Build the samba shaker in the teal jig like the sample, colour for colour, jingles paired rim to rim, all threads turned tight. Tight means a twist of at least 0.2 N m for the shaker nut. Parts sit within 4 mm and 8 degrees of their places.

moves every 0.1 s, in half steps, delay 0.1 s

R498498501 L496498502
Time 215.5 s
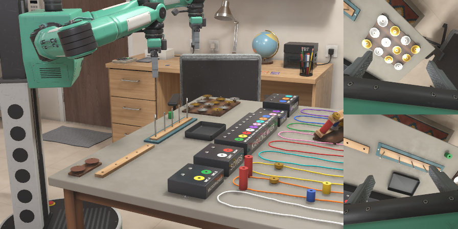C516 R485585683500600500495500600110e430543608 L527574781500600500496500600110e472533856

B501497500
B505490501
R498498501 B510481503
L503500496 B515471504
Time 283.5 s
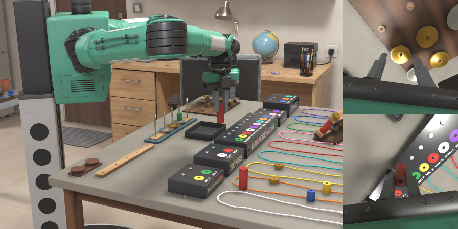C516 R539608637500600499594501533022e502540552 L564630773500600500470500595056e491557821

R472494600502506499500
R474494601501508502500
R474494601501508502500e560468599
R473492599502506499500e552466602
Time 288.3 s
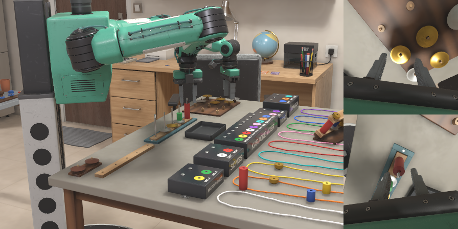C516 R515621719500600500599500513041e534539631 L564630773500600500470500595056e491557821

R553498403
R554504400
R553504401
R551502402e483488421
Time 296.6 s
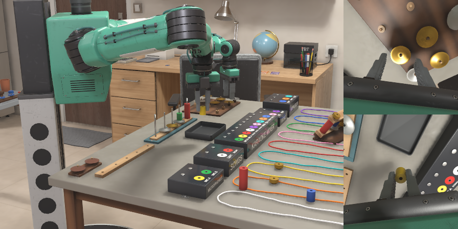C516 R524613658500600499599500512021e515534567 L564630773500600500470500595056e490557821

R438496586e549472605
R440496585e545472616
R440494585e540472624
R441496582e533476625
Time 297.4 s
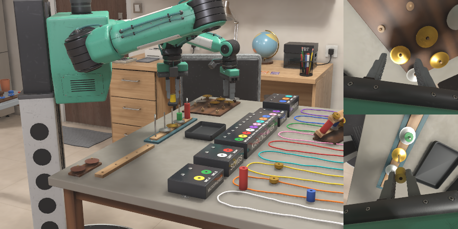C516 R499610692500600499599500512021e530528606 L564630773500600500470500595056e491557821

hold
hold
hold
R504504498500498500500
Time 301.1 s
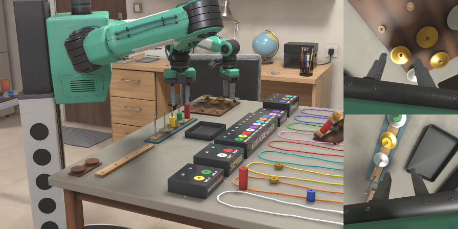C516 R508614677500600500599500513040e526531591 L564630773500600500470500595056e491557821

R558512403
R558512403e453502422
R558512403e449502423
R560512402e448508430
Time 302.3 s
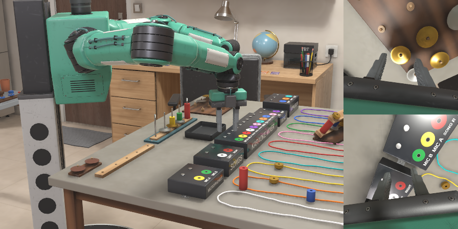C516 R545619614500600500599500513040e492542543 L564630773500600500470500595056e490557821

R558514403
R558514403
R558514403
R558512403e489498494
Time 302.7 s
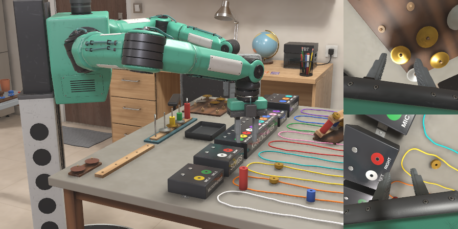C516 R557622593499600500599501513040e486546539 L564630773500600500470500595056e490557821

R558512403e495492498
R558512405
R560514404
R560514402
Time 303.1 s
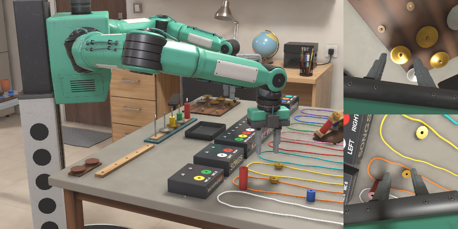C516 R569623572499600500599501513040e487547539 L564630773500600500470500595056e490557821

R558514403
R558514403
R558516405
R558522409
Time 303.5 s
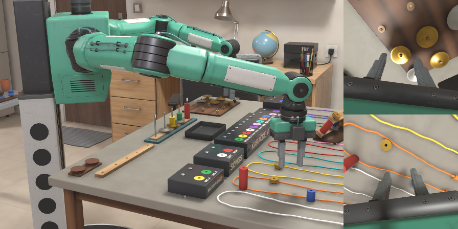C516 R581625551499600500599500513040e492549542 L564630773500600500470500595056e490557821

R546532427e531504524
R532538450e522504517
R520526475e502498504
Re490492491
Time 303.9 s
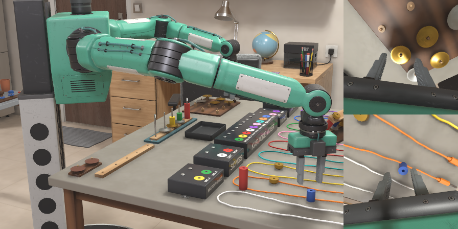C516 R589631538499600500599501513040e502554550 L564630773500600500470500595056e490557821

hold
hold
R506522498
R507536497
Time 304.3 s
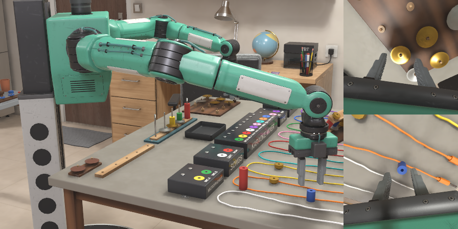C516 R589632538500600500599500513040e503555550 L564630773500600500470500595056e490557821

R507540497
R507534497
R506524498
R506514498
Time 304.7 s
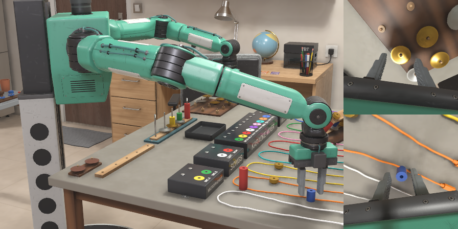C516 R589639538500600500599500513040e504558552 L564630773500600500470500595056e490557821

R506510498
hold
hold
R505504496500502500471
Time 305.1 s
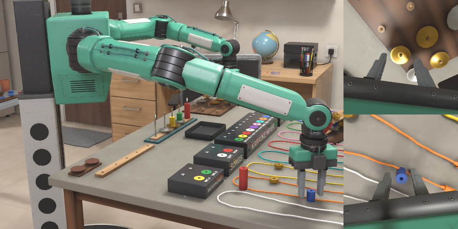C516 R589639538500600500599500513040e505559552 L564630773500600500470500595056e490557821

R505506496
hold
hold
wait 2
R504472498
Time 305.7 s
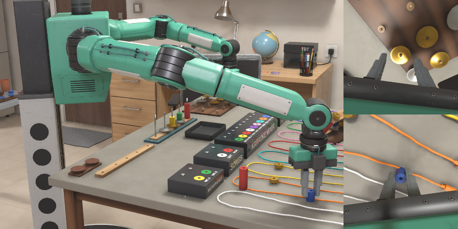C516 R589639538500600500599500512021e505559552 L564630773500600500470500595056e490557821

R500438504
R483428528
R464440554
R450464574
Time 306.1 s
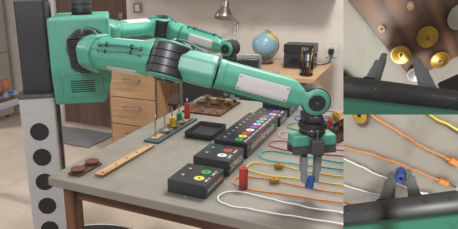C516 R588628541500600499599500512021e500553548 L564630773500600500470500595056e490557821

R444484585e440472458
R441494589e447478465
R439496589e451486470
R439496589e458490476
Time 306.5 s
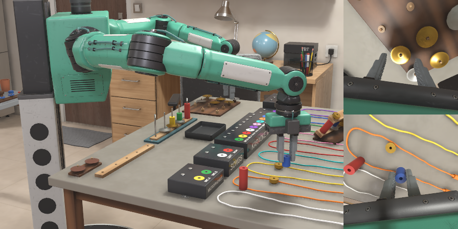C516 R575622559500600499599500512021e489547540 L564630773500600500470500595056e490557821

R440494591e464492480
R440494591e470492484
R441494589e478492489
R441494589e487492495
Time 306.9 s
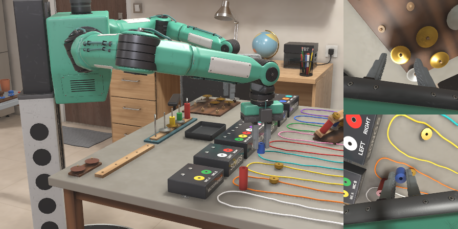C516 R560619581501600499599500512021e482546536 L564630773500600500470500595056e490557821

R440494591e495492498
R440494591e503490503
R439494589e509484507
R441492589e518484512
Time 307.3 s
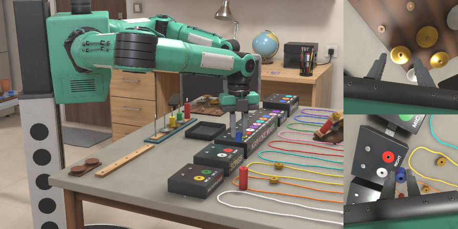C516 R548617599500600499599500512021e482545537 L564630773500600500470500595056e490557821

R442492591e526480517
R440494591e537476526
R439494589e544474534
R439494589e552470542
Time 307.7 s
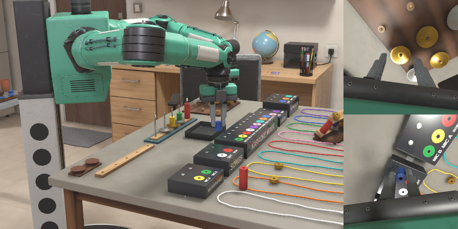C516 R532614621500600499599500512021e490541542 L564630773500600500470500595056e490557821

R439492589e557466550
R441492589e563464561
R442492591e570464571
R440492591e574460586
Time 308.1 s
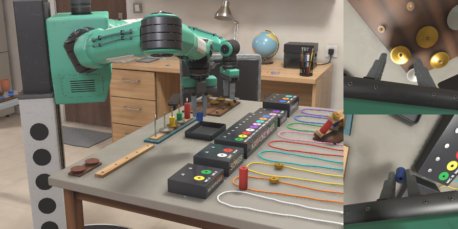C516 R519612641500600499599500512021e503535553 L564630773500600500470500595056e490557821

R439492589e573460595
R439492589e572456607
R439492589503498501500e568458619
R439494589e564460630
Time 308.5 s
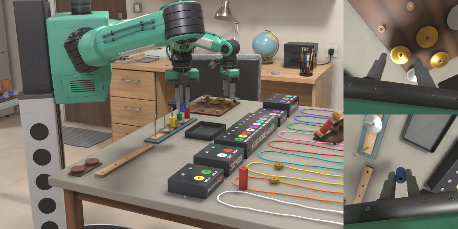C516 R507610658500600499599500512021e514530567 L564630773500600500470500595056e490557821

R442496586e555464635
R455504570e543474621
R468512550e530486600
R486512523e517490562
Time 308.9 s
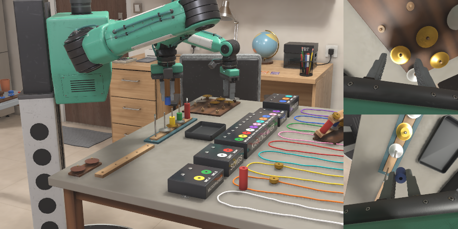C516 R494609676500600499599500513021e525525591 L564630773500600500470500595056e491557821

R498506505
hold
hold
hold
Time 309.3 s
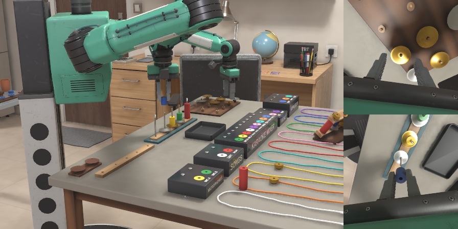C516 R492610680500600500599500513021e526526596 L564630772500600500470500595056e491557821

hold
R506504498
R506504498
R506504498
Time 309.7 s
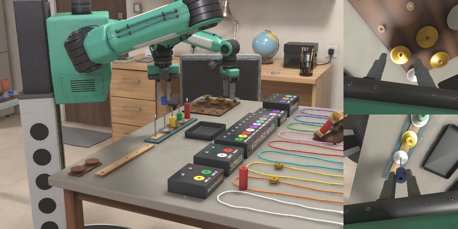C516 R492610680500600500599500513021e526526596 L564630773500600500470500595056e491557821

hold
hold
hold
R502518499
R502532499
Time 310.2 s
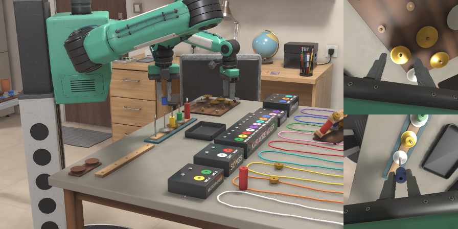C516 R492610680500600500599500513021e526526595 L564630773500600500470500595056e491557821

R502532499
R502526499
R502522499
R502522499
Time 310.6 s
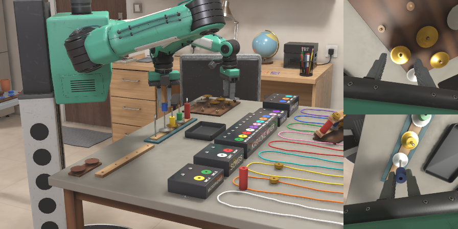C516 R492616680500600500599500513021e528529597 L564630773500600500470500595056e491557821

R504536498
R504554498e515518542
R503566497e517526541
R504566498e517532541
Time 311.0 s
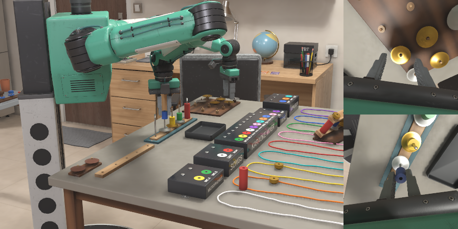C516 R492627680500600500599500513021e531536601 L564630773500600500470500595056e491557821

R504546498
R503520497500502500513
R501508497
hold
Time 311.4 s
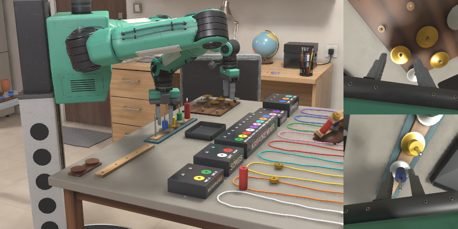C516 R492632680500600500599500512034e532540602 L564630773500600500470500595056e491557821

hold
R504502498
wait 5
R501502497
hold
R502504499
